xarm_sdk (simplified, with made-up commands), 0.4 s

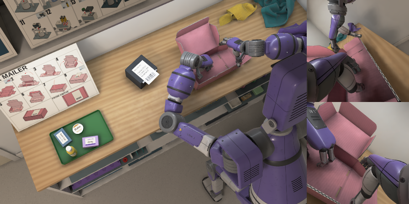R 541 -137 53, 0 0 -100, 100 4 0, 96, tips 15 -32 110, 21 115 118, 4 110 123, -12 108 121. L 534 17 17, 0 1 -100, -13 99 1, 38, tips 15 -20 124, 24 -72 125, 6 -73 125, -10 -40 66. Base. Camera 42 575 1367, 32 -18 -93, -47 -89 1
right.set_servo_cartesian([541.3, -137.1, 53.5, 180.0, 0.2, 92.1])
right.set_gripper_position(850)
right.move_thumb(15.2, -32.2, 110.4)
right.move_index(21.1, 115.0, 118.1)
right.move_middle(3.6, 110.0, 123.0)
right.move_ring(-12.5, 108.3, 120.7)
left.set_servo_cartesian([534.0, 16.5, 17.3, 179.6, 0.2, -172.6])
left.set_gripper_position(332)
left.move_thumb(14.9, -20.2, 124.3)
left.move_index(23.6, -72.3, 125.0)
left.move_middle(5.8, -73.2, 125.1)
left.move_ring(-10.3, -40.0, 66.2)
base.move(0.0, 0.0, 0.0)

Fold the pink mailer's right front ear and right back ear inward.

right.set_servo_cartesian([541.2, -116.5, 53.0, 180.0, 0.2, 92.1])
right.set_gripper_position(642)
right.move_thumb(16.4, 6.9, 124.8)
right.move_index(20.7, 84.3, 128.0)
right.move_middle(3.8, 91.1, 126.3)
right.move_ring(-12.5, 103.3, 121.4)
left.set_servo_cartesian([534.7, 19.1, 6.5, 178.5, 0.0, -172.3])
left.set_gripper_position(342)
left.move_thumb(13.9, -21.4, 125.2)
left.move_index(23.6, -76.2, 126.1)
left.move_middle(6.7, -73.4, 126.0)
base.move(-0.1, 0.0, 0.0)
